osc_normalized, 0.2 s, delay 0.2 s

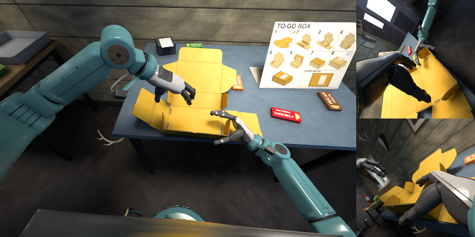R 454 -117 867, -4 99 -12, 97 7 22, 96, tips 15 -14 122, 21 106 124, 5 108 124. L 473 43 984, 25 -2 -97, -1 100 -2, 92, tips 15 7 125, 21 -100 126, 4 -100 125. Base. Head 4 54. Camera 152 5 1325, 59 4 -81, 7 -100 0

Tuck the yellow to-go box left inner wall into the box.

[0.000, 0.000, 0.000, 0.000, 0.000, 0.000, -1.00, 0.000, 0.000, 0.000, 0.000, 0.000, 0.000, 0.000, 0.000, 0.000, -0.003, -0.157, -0.200, 0.000, 0.000, 0.000, -0.91, 0.000, 0.000, 0.000, 0.000, 0.000, 0.000, 0.000, 0.000, 0.000, 0.000, 0.000, 0.000, 0.000, 0.000]
